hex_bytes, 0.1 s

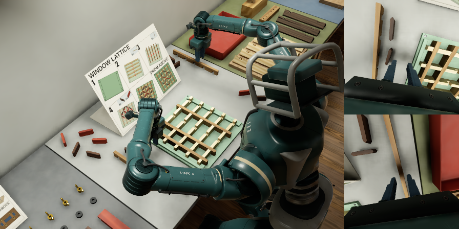R 120 1104 1383, 0 100 0, 63 0 78, 28. L -90 1084 834, 0 100 0, 61 0 79, 28. Base. Camera 1161, -1 74 67, 100 1 0

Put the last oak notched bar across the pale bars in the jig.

800800800800800800BDC83470182B800800800BDC800800800
